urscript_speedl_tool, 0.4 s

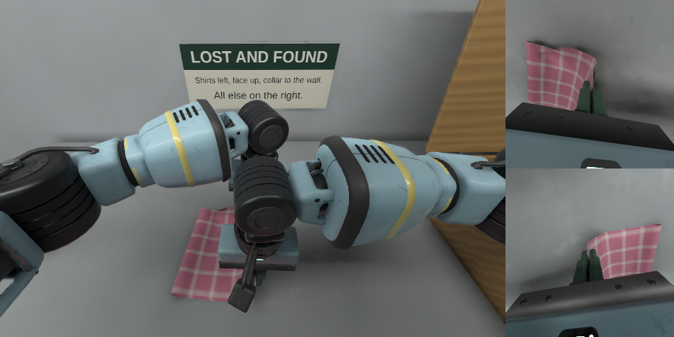R 4 408 190, -4 100 1, -100 -4 2, 3. L 6 405 343, -4 100 0, 100 4 -3, 3. Base. Head 0 40. Camera 474, 0 64 77, 100 0 0

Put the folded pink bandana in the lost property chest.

speedl(in_tool([0.000, 0.002, -0.005, 0.00, 0.00, 0.00]), a=5) # right
rq_move(253) # right
speedl(in_tool([-0.001, -0.003, -0.002, 0.00, 0.00, 0.00]), a=5) # left
rq_move(249) # left
set_base([0.000, 0.000, 0.000])
set_head([0.00, 0.00])
